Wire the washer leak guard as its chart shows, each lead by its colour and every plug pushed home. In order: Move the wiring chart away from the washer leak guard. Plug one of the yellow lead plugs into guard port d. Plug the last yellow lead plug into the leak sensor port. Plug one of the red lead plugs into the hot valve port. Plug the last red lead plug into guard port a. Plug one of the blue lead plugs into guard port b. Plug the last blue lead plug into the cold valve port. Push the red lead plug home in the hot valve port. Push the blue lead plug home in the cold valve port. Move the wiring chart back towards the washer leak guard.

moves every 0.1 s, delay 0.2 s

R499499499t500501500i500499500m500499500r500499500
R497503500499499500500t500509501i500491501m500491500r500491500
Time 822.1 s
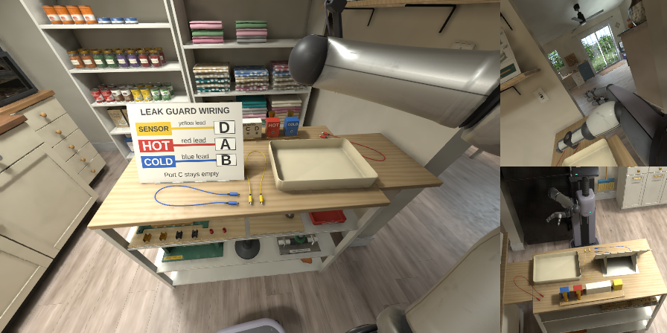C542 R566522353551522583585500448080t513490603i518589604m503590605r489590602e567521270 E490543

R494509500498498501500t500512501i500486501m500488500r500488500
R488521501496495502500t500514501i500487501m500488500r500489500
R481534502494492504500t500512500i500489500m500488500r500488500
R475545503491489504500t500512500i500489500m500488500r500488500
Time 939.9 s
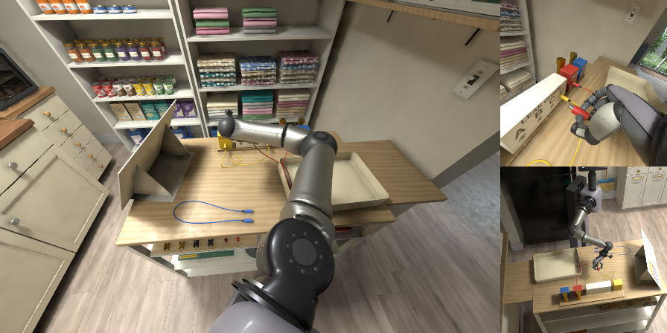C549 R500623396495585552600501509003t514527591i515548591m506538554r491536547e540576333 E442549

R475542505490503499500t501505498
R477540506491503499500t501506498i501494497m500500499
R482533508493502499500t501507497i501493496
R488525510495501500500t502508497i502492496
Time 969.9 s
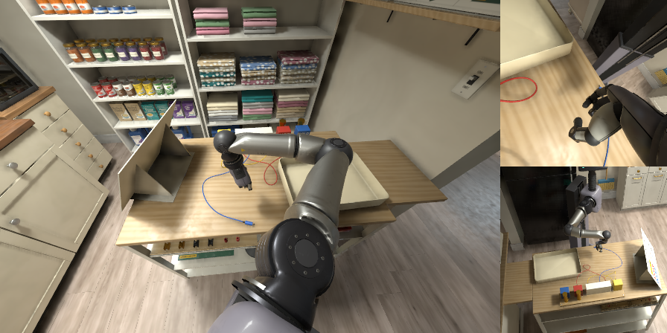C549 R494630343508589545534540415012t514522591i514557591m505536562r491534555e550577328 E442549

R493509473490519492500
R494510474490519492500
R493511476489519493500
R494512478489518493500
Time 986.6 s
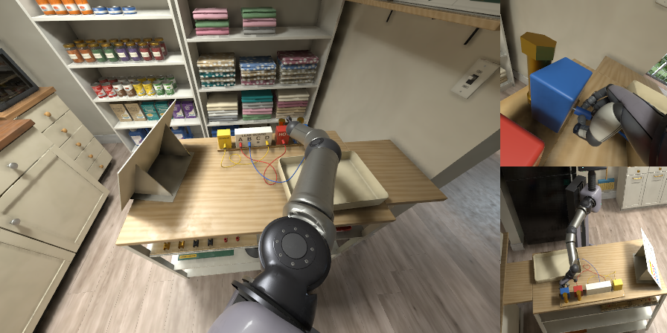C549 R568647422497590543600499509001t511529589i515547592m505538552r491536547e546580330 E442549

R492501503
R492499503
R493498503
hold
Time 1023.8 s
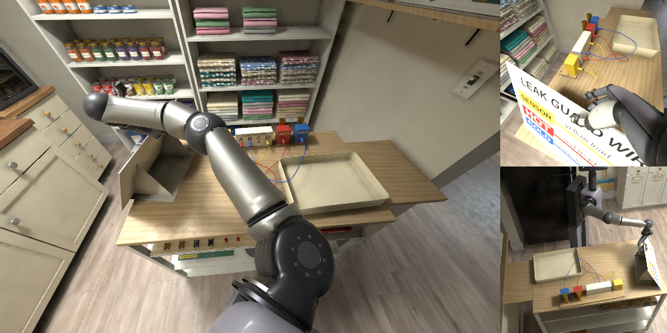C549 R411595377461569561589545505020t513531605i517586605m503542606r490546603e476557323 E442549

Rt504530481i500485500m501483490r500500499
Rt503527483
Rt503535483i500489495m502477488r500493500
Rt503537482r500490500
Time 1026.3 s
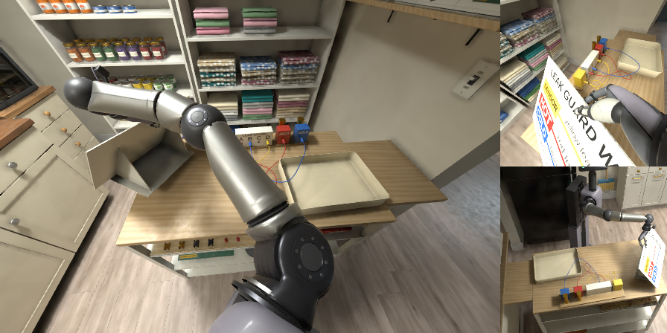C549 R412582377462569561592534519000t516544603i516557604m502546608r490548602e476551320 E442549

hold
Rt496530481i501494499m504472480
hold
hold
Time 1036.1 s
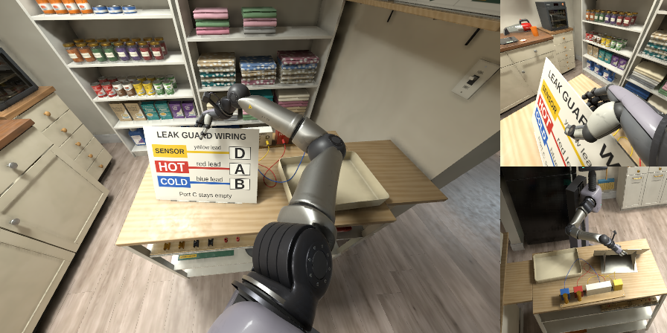C549 R453594371447571453451520585055t513509604i518583606m503570605r490572602e548576329 E442549

Ri500494500
Ri500494500
Ri500495500
R500497500
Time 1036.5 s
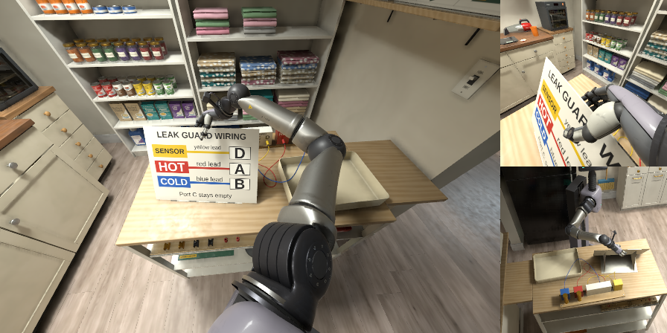C549 R453594371447571453451520585055t512507604i518577605m503572605r490573602e548576329 E442549

R503493504i500498500
R506487508
R509480512
R513473512501501501500
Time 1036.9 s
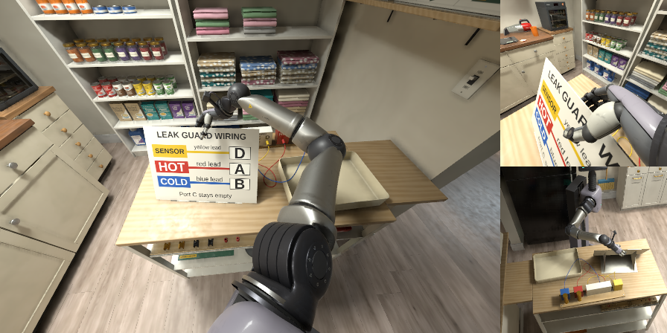C549 R454593372447571453451520585053t512507604i518572605m503572605r490573602e547576330 E442549

R517468508501504502500
R522467500502508503500
R526470490503512504500
R528475482504515505500
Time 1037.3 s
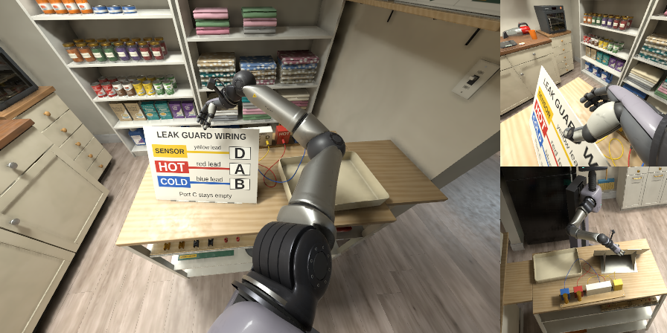C549 R458585376446571455453519586053t512507604i518572605m503572605r490573602e547575330 E442549

R529478478505517505500
R528479476506518505500
R528478476506517505500
R527479477506516505500
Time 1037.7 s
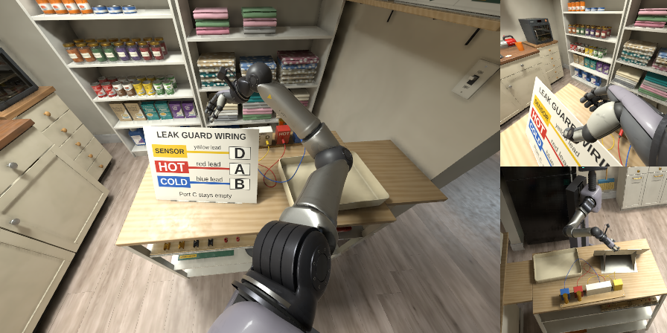C549 R468575371434569470470511595053t512507604i518572605m503572605r490573602e556586323 E442549

R524481479505515504500
R520484482504513503500
R514488486503509502500
R509492490502506502500
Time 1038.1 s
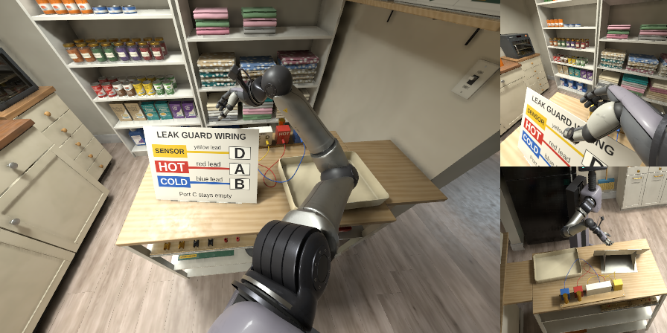C549 R478567364426566490489503599053t512507604i518572605m503572605r490573602e559593319 E442549

R504496495
hold
hold
hold
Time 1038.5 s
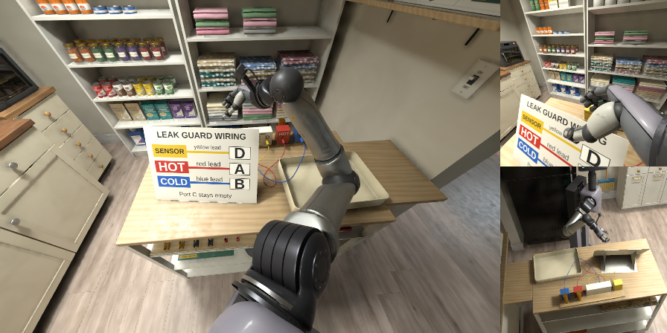C549 R481565362423564497496501600053t512507604i518572605m503572605r490573602e560594318 E442549

R499499499
hold
R498499499
hold
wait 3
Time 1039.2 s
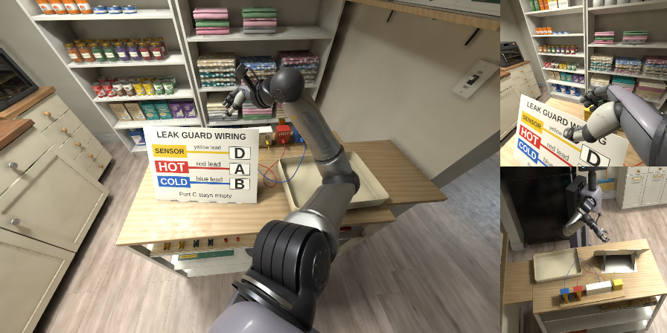C549 R481565362423564497496501600053t512507604i518572605m503572605r490573602e560594318 E442549

hold
hold
hold
hold
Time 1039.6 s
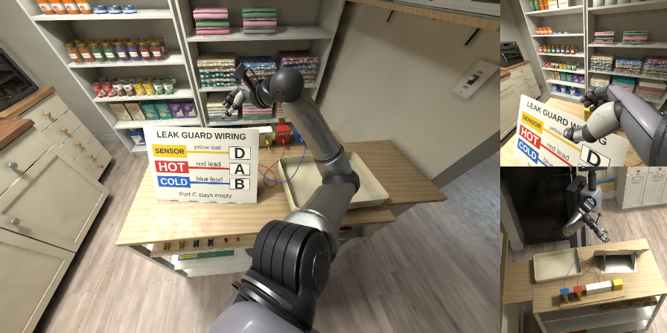C549 R481565362423564497496501600053t512507604i518572605m503572605r490573602e560594318 E442549

hold
hold
hold
hold
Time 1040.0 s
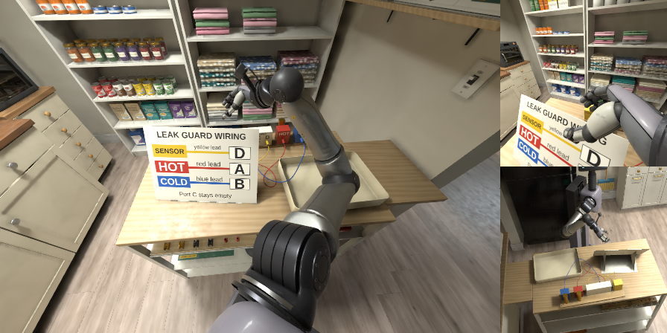C549 R481565362423564497496501600053t512507604i518572605m503572605r490573602e560594318 E442549

done
